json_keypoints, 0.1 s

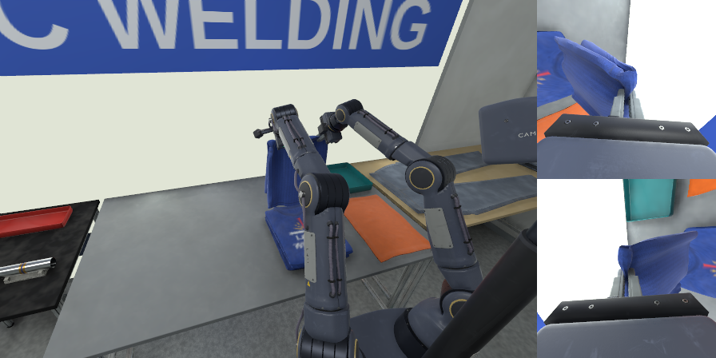R 718 -88 1212, 71 1 -71, -71 -1 -71, 6. L 716 92 1213, 69 -21 -69, 71 0 71, 8. Base. Camera -129 413 1614, 80 -27 -54, -30 -95 3
{"right": {"points": [633.2, -88.4, 1296.5, 727.4, -87.4, 1221.0, 709.0, -87.6, 1202.5]}, "left": {"points": [632.9, 117.2, 1296.2, 725.6, 91.7, 1223.0, 705.7, 91.6, 1203.2]}, "base": [0.0, 0.0, 0.000]}

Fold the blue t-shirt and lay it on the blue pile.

{"right": {"points": [656.8, -88.4, 1290.7, 753.0, -87.2, 1218.0, 736.6, -87.2, 1200.3]}, "left": {"points": [655.1, 117.0, 1289.5, 749.5, 91.2, 1219.0, 733.1, 91.0, 1201.2]}, "base": [0.0, -0.1, 0.000]}
